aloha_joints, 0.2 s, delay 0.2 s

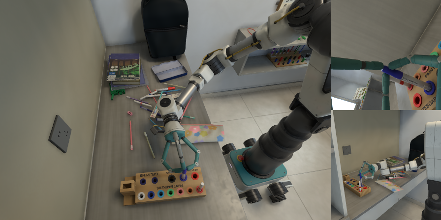R joints 35 32 -55 83 -39 49 -96, 537 105 141, 3 100 -1, -11 -1 -99, 13, tips 0 -12 167, 11 6 167, -13 7 167. Torso joints 308. Base. Camera 622 250 697, -12 -60 -79, -97 23 -3
[0.610, 0.566, -0.966, 1.456, -0.675, 0.861, -1.676, 0.08, 0.000, -0.012, 0.167, 0.011, 0.006, 0.167, -0.013, 0.007, 0.167, 0.308, 0.000, 0.000, 0.000]

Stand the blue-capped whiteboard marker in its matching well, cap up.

[0.610, 0.567, -0.967, 1.456, -0.675, 0.861, -1.675, 0.13, 0.000, -0.017, 0.167, 0.015, 0.009, 0.167, -0.017, 0.010, 0.167, 0.308, 0.000, 0.000, 0.000]
